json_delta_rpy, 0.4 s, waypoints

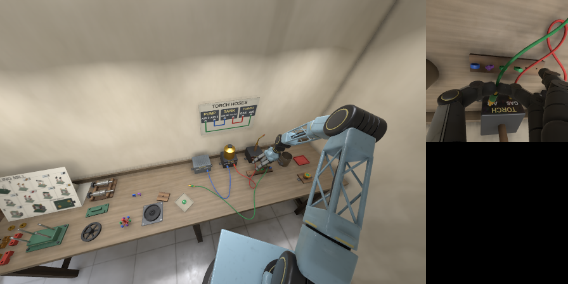R 793 -1 887, 5 17 -98, -54 84 11, 0, tips 0 -13 159, 30 94 176, 0 8 161, -30 94 176. Base. Head 15 45. Camera 19 225 1814, 68 19 -71, 27 -96 0

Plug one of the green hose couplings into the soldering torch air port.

{"arm": {"position": {"x": 9.8, "y": 6.8, "z": -21.7}, "rotation": {"roll": -0.1, "pitch": -0.4, "yaw": -0.1}, "thumb": {"thumb_x": 0.0, "thumb_y": 7.3, "thumb_z": -5.3}, "index": {"index_x": 0.0, "index_y": 1.5, "index_z": -0.1}, "middle": {"middle_x": 0.0, "middle_y": -12.4, "middle_z": -7.4}, "ring": {"ring_x": 0.0, "ring_y": 2.0, "ring_z": -1.0}}}
